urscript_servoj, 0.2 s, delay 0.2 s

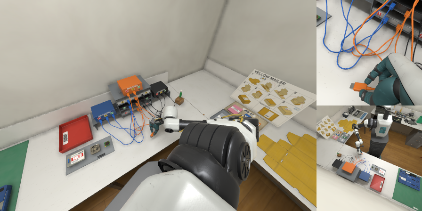R joints -37 54 129 35 -51 52, 286 -305 97, -15 36 -92, 96 -18 -22, 6, tips 17 31 124, 16 59 126, 7 45 63, -10 43 56, -22 42 51. Torso joints 448. Base. Head -50 48. Camera 40 -66 748, 43 -51 -75, -77 -64 0
servoj([-0.6436, 0.9414, 2.2433, 0.6133, -0.8867, 0.9114])
rq_move(240)
set_thumb([0.017, 0.031, 0.124])
set_index([0.016, 0.059, 0.126])
set_middle([0.007, 0.045, 0.063])
set_ring([-0.010, 0.043, 0.056])
set_little([-0.022, 0.042, 0.051])
set_torso([0.448])
set_base([0.000, 0.000, 0.0000])
set_head([-0.8711, 0.8385])

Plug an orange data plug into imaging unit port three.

servoj([-0.6518, 0.8684, 2.2893, 0.3294, -0.9417, 1.2239])
rq_move(255)
set_thumb([0.018, 0.042, 0.121])
set_index([0.018, 0.048, 0.122])
set_ring([-0.011, 0.042, 0.056])
set_little([-0.021, 0.041, 0.051])
set_base([0.000, 0.000, 0.0001])
set_head([-0.8682, 0.8387])
